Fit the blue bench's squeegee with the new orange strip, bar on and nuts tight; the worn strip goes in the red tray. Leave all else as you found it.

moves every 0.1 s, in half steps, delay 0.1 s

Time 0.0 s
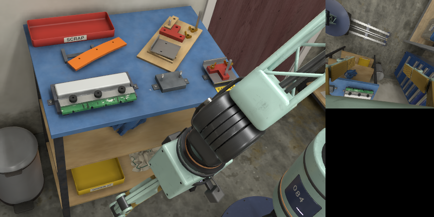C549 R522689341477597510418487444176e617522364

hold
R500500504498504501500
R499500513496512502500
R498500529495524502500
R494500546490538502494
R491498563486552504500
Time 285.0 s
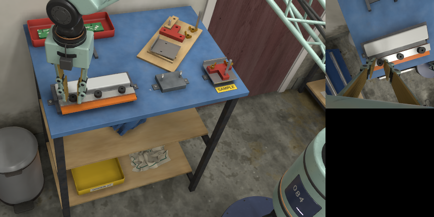C549 R462728444500600499600500508034e553572422

R500500500500416500500
R500500500500416500500
R500500500500418500500
R500500500500418500500
R500502500500416500500
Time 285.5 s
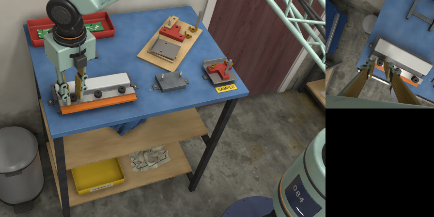C549 R462728444500600499566500575034e553572422

R500500500500416500500
R500500500500416500500
R500500500500418500500
R500500500500418500500
R500500500500416500500
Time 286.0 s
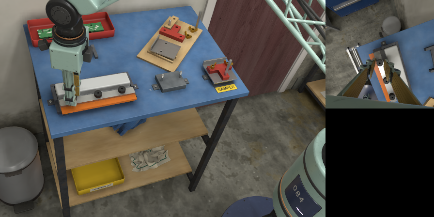C549 R462728444500600500496501600034e553572421

R500500500500416500500
R500500500500416500500
R500500500500418500500
R500500500500418500500
R500500500500416500500
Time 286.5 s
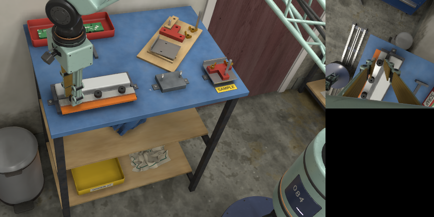C549 R462728444501600500427501569034e553572421

R500500500500416500500
R500500500500416500500
R500500500500416500500
R500500500500418500500
R500500500500418500500
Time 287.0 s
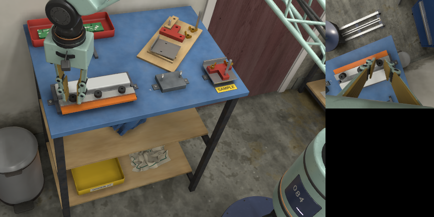C549 R462728444501600500400501498034e553572421

R500500500500416500500
R500500500500416500500
R500500500500416500500
R500500500500420500500
R500500500500426500500
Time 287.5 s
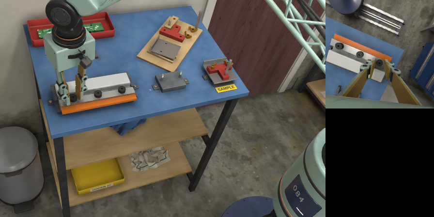C549 R462728444500600501429501430034e553572421

R500500500500442500485
R500500500500462500500
R500498500500480500500
R500500500500492500500
hold
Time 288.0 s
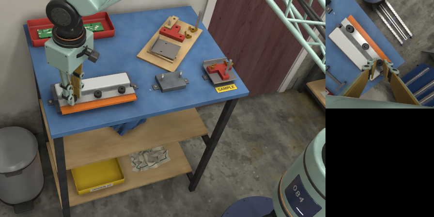C549 R462728444500600501455501411025e553572421

R500500500500500500492
hold
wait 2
R500498500500508500500
R500500500500520500500
R500500500500538500500
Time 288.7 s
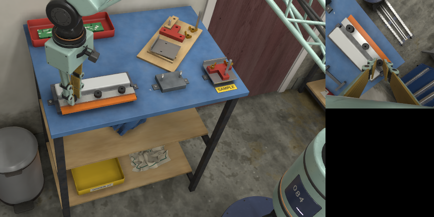C549 R462728444500600501452501413025e553572421

R500500500500556500500
R500500500500572500500
R500500500500580500500
R500500500500582500500
R500500500500584500500
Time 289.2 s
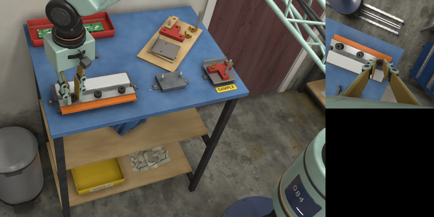C549 R462728444500600500411501455025e553572421

R500500500501584502500
R500500500501584502500
R500500500500582500500
R500500500501582502500
R500500500501584502500
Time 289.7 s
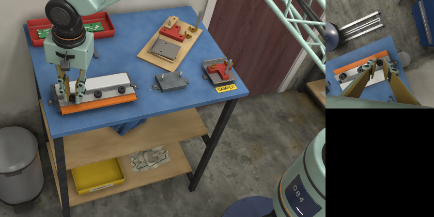C549 R462728444501600500404501529025e553572421

R498500501501584502500
R498500501501584502500
R500500500501584502500
R500500500501582502500
R500500500501582502500
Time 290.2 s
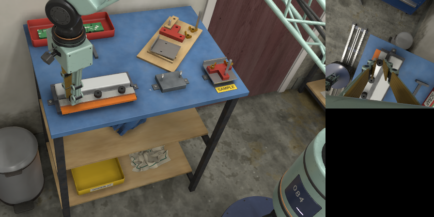C549 R462728444501600500452501588025e553572421

R500500500500584500500
R500500500500584500500
R500500500500584500500
R500500500500582500500
R500500500502582499500
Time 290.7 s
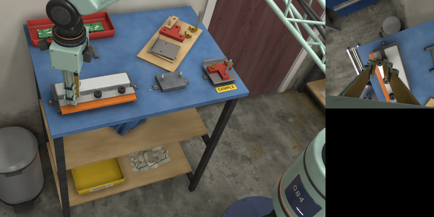C549 R462729444500600499526501596025e553572422

R500500500500584500500
R500500500500584500500
R500500500502584499500
R500500500500584500500
R500500500500582500500
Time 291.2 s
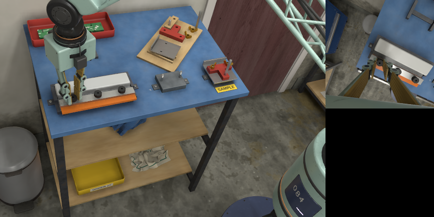C549 R462729444500600500586500551025e553572422

R500500500500582500500
R500500500500584500500
R500500500500584500500
R500500500500584500500
R500500500500584500500
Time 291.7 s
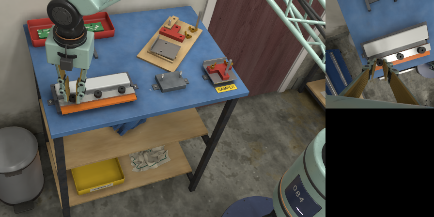C549 R462729444499600500597500477025e553572421

R500500500500582500500
R500500500500582500500
R500500500500584500500
R500500500500584500500
R500500500500582500500
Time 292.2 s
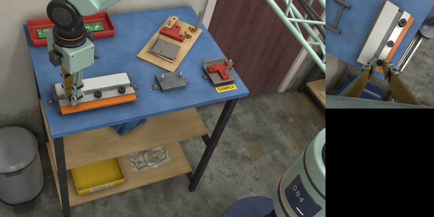C549 R462729444500600500554500416025e553572421

R500500500500574500500
R500500500500562500510
R500500500500544500509
R500500500500522500500
R500498500500500500500
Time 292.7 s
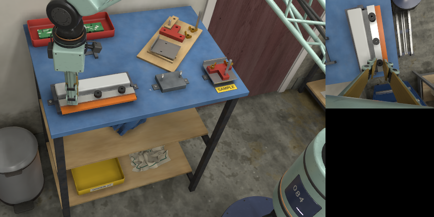C549 R462729444500600500502500400034e553572421

R500500500500480500500
R500500500500458500500
R500500500500440500500
R500500500500426500500
R500500500500418500500
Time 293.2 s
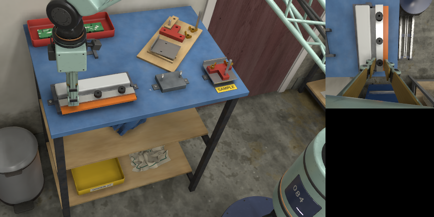C549 R462728444500600500534500406034e553572421

R500500500500416500500
R500500500500418500500
R500500500500418500500
R500500500500416500500
R500500500500416500500
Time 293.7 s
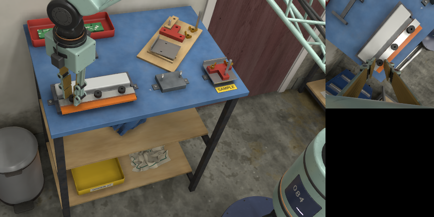C549 R462729444499600500590501456034e553572421

R500500500499416498500
R500500500499416498500
R500500500500418500500
R500500500500418500500
R500500500500416500500
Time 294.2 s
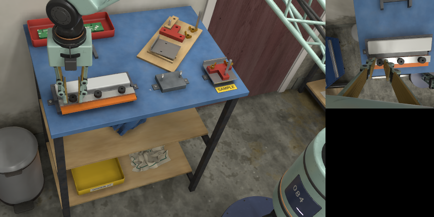C549 R462728444500600500595500531034e553572421

R498500501500416500500
R500498500500416500500
R500500500500416500500
R500500500500418500500
R500500500500418500500
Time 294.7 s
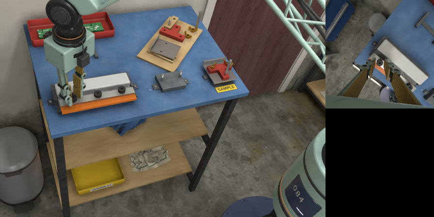C549 R462728444500600500546500589034e553572421

R500500500500416500500
R500500500500416500500
R500500500500418500500
R500500500500418500500
R500500500500416500500
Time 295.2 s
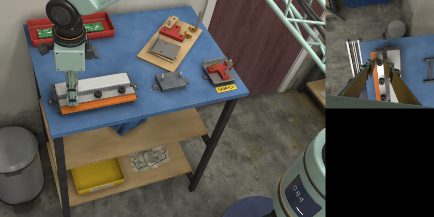C549 R462728444500600500472500596034e553572421

R500500500500416500500
R500500500500416500500
R500500500500416500500
R500500500500418500500
R500500500500418500500
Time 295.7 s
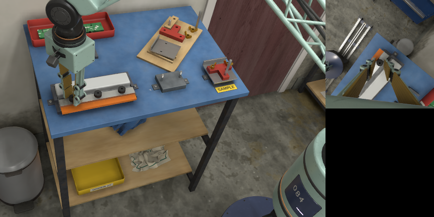C549 R462728444500600500413500549034e553572421

R500500500500416500500
R500500500500416500500
R500500500500418500500
R500500500500418500500
R500500500500416500500
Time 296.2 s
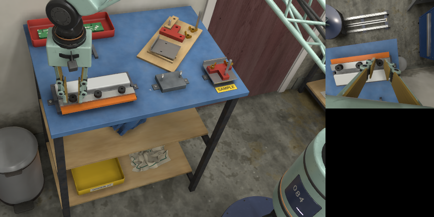C549 R462728444500600500403500475034e553572421

R500500500500416500500
R500500500500420500500
R500500500500426500500
R500500500500440500480
R500500500500462500500
